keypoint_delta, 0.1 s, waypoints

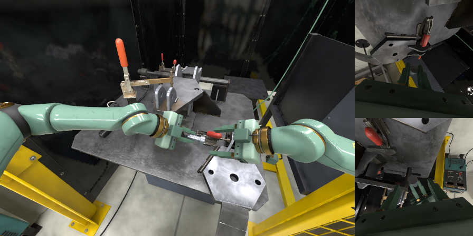R 125 344 277, -69 57 45, -28 36 -89, 70. L 47 365 314, 77 60 22, 28 -63 73, 19. Base. Head 17 41. Camera 564, 0 66 75, 100 0 0

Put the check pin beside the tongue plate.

R480510520500500500500500500 L500500499494510486505487513 B500500500 E499500
